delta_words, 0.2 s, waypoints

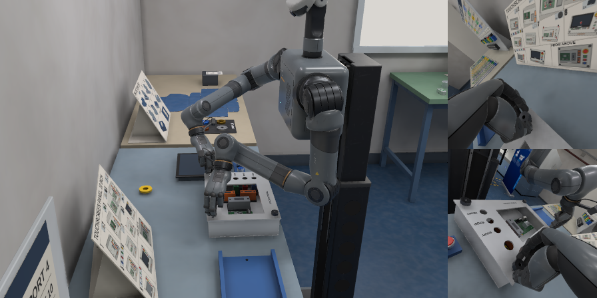R -57 823 1653, 4 100 -2, 41 -4 -91, 17, tips 17 30 123, 25 65 125, 6 61 124, -13 41 61. L -33 823 1345, 0 100 1, 27 0 96, 17, tips 17 -29 123, 25 -62 125, 6 -62 124, -14 -43 56. Base. Camera 928, 0 41 91, 100 -1 0

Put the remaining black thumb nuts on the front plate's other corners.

R down 1 tipaway 0 close 15t501505499i500495498m500500500r500500500 L down 1 close 15t500496499i500503499m500502500r500500501 B500500500
